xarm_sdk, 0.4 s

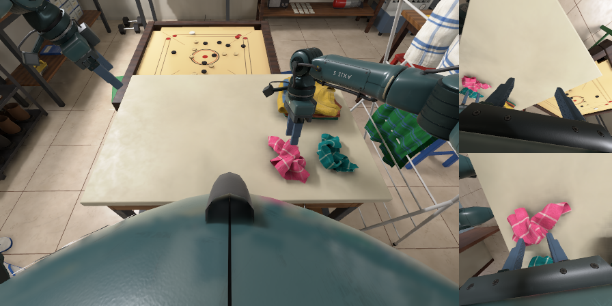R 506 -187 861, -34 0 -94, 94 2 -34, 44. L 584 308 1018, 20 -31 -93, 84 54 0, 82. Base. Head 0 55. Camera 101 0 1352, 57 0 -82, 0 -100 0
right.set_servo_cartesian([505.6, -187.4, 861.2, -160.1, -0.2, 91.0])
right.set_gripper_position(337)
left.set_servo_cartesian([584.3, 308.0, 1018.2, -179.8, 21.7, 123.0])
left.set_gripper_position(634)
base.move(0.0, 0.0, 0.0)
head.move(0.0, 55.1)

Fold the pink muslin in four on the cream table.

right.set_servo_cartesian([498.6, -188.3, 841.8, -160.1, -0.2, 91.0])
left.set_servo_cartesian([584.4, 308.1, 1018.1, -179.8, 21.7, 123.0])
base.move(0.0, -0.3, 0.0)
